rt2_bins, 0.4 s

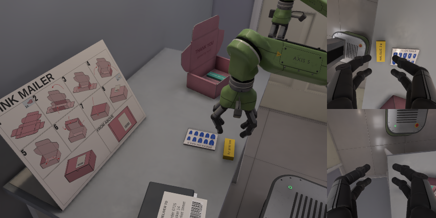R 411 -298 121, 0 0 -100, 0 100 0, 50, tips 19 -33 147, 18 33 147, -18 33 147, -18 -34 147. L 386 318 91, 2 -7 -100, 96 27 0, 47, tips 19 31 146, 18 -31 147, -18 -31 147, -18 31 146. Base. Camera 246 939 612, 41 -68 -60, -86 -52 0

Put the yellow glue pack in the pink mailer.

0 128 128 128 128 128 128 154 128 128 128 128 128 128 128 128 128 128 128 128 124 130 105 128 128 134 161 128 128 128 128 128 128 128 128 128 128 128 128 128 128 128
